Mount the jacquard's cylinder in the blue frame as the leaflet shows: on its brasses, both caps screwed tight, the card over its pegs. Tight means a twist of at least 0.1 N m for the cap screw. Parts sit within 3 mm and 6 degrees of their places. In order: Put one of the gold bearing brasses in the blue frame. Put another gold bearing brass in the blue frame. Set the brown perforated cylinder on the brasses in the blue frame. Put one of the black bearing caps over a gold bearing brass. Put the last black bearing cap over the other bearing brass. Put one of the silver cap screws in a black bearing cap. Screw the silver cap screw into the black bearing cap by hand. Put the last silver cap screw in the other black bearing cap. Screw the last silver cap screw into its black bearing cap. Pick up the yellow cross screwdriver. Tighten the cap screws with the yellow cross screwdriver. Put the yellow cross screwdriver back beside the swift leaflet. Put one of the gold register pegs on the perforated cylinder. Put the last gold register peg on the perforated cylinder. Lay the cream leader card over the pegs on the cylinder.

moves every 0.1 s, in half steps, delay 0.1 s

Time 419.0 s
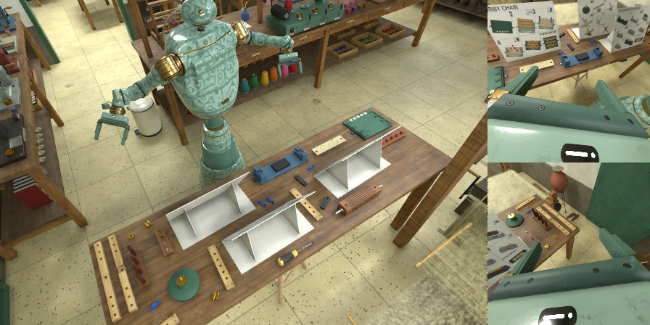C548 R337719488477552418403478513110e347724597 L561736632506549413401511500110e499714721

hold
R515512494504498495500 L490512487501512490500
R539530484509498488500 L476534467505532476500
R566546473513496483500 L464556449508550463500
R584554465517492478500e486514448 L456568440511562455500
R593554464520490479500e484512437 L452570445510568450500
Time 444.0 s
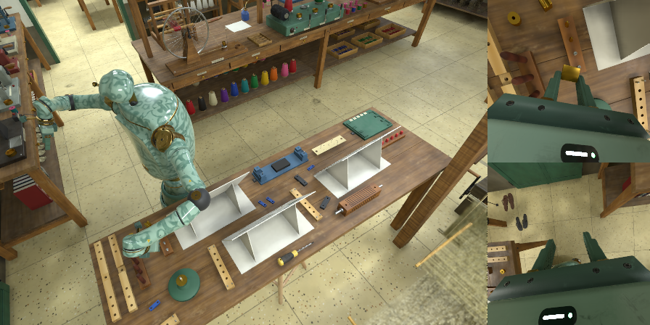C548 R242738508462588472440500580054e249729583 L384793396500592540600500500030e445732412

L468452512
L477472509
L489488504
hold
hold
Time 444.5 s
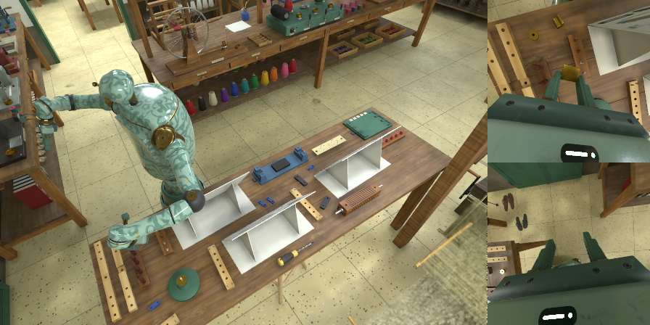C548 R242738508462588472440500580054e249729583 L376783398500591540600500500030e441730410

hold
B499500502
B496502509
B492504520
B488505531
B483506541
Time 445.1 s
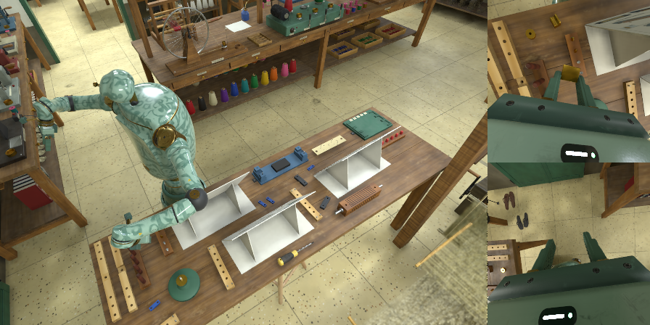C548 R244738505463588470438501579054e249729580 L381782399499591540600499503030e446730412

B479508551
B476509559
B473510566
B470511573
B467511578
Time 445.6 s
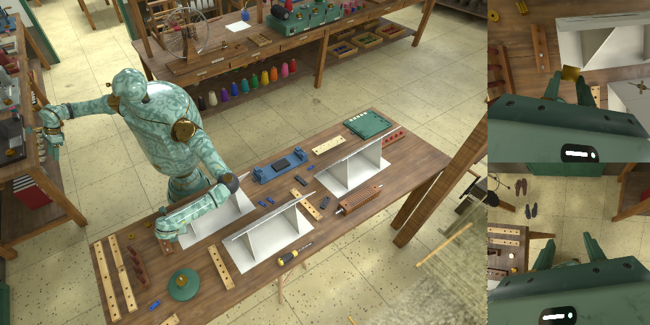C548 R263738485469588464424500566054e254729560 L417783407491591540598500522030e478730432

B466512580
B466512583
B466512584
B465512583
B466512580
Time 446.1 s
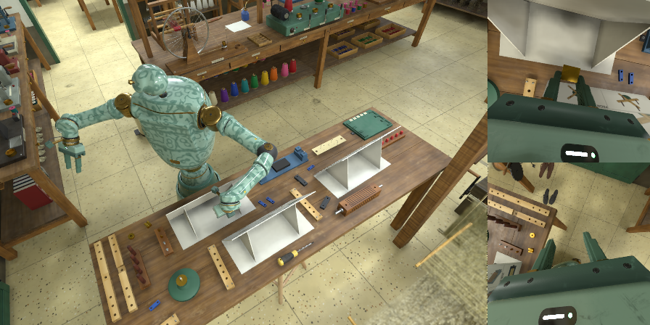C548 R299738463481588457409500541054e268729532 L469783432480591535587500549030e520730475

B468511577
B471510571
B474510563
B477509556
B480508548
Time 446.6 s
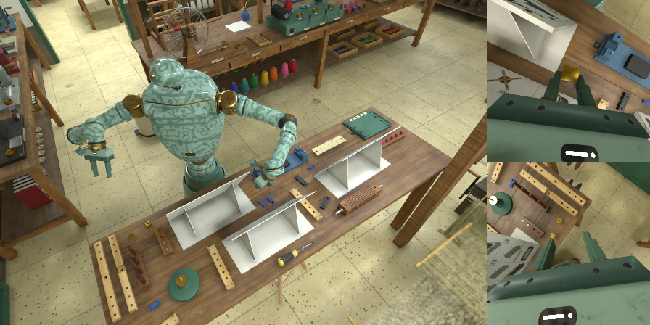C548 R335738453493588453401500515054e287729511 L508783468471591529571500570030e546730522

B484506538
B489504527
B494503517
B497502508
B499503508
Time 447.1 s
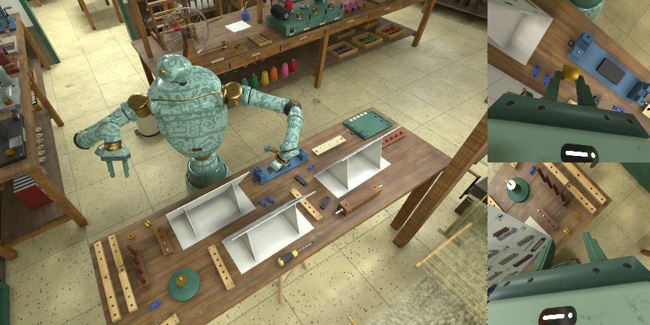C548 R353738452499588453400500503054e298729503 L522782488468591525562500579030e553730546

B498507516
B497512527
B496516537
B495521548
B493524557
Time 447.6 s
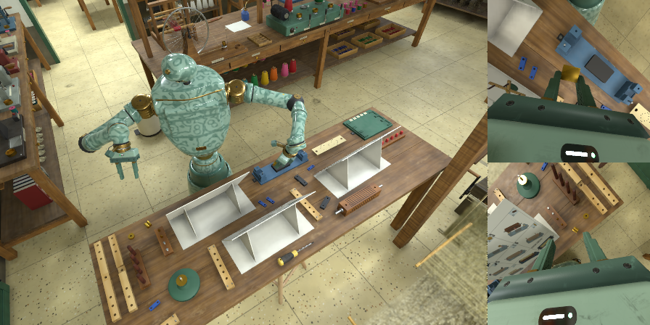C548 R367738449503588453400501495054e309729496 L533782498467591523556500583030e559730559

B492527564
B490531571
B490533576
B489535581
B489536584
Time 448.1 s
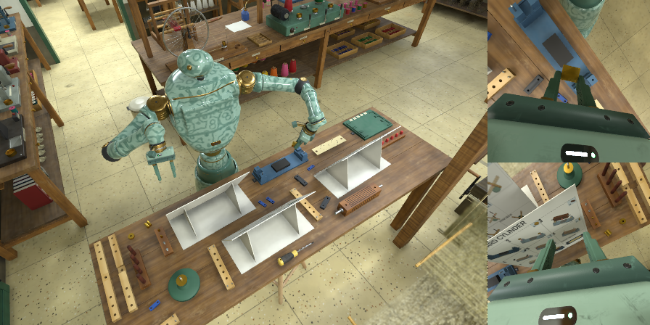C548 R412738448514588455404500472054e344729480 L562783535462591514534500594030e573730600

B488536584
B488535583
B489535582
B490533577
B490531572
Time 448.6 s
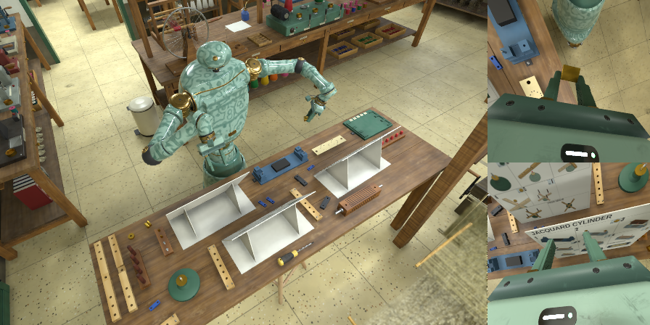C548 R467738462526588461417500445054e393729472 L584783589460591502505500600030e576730654

B491528566
B493525558
B494522550
B495518541
B497513530
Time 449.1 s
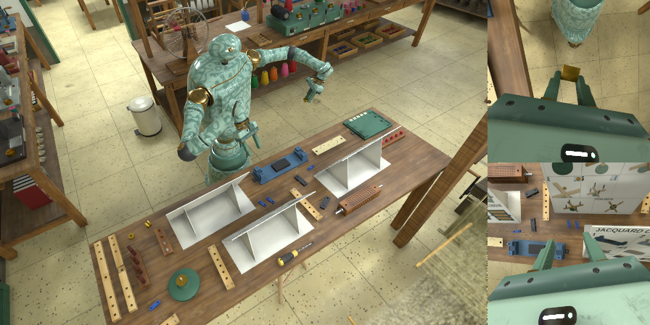C548 R505738483534588468431500427054e430729476 L590783633460591493482500598030e567730695

B498508518
B499504508
hold
hold
hold
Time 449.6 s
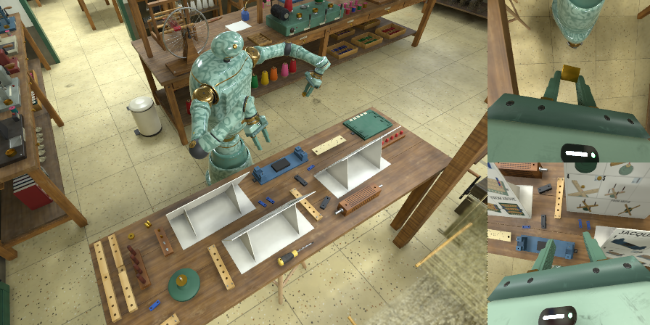C548 R514738490536588470436500423054e440729479 L590783645461591490476500597030e563730706

hold
L487502470494512490500
L475506438489524477500
L465508412485532470500
L460510400483534466500
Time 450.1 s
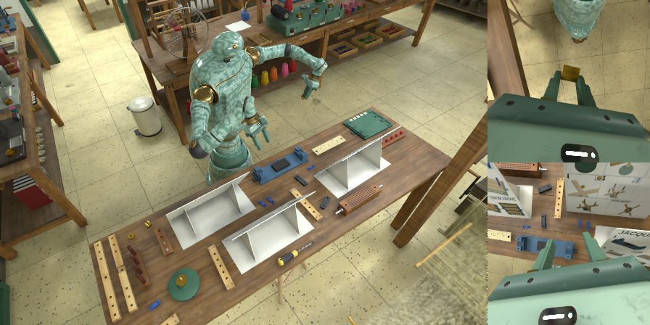C548 R514738490536588470436500423054e440729479 L587784637469595490488507599030e564732705

L459510394481538463500
L458510392480540461500
L458508392478540462500
L457508391479538464500
L457508391481538463500e511556431
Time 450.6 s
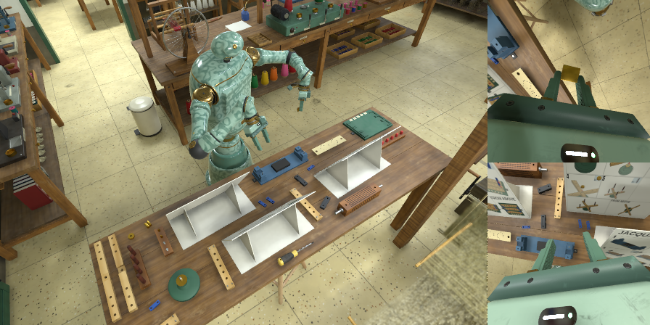C548 R514738490536588470436500423054e440729479 L576786610496598479526522594030e568740695

L457508391481538463500
L455506392480540461500
L455506392480540461500
L454506390481538463500
L454506390481538463500
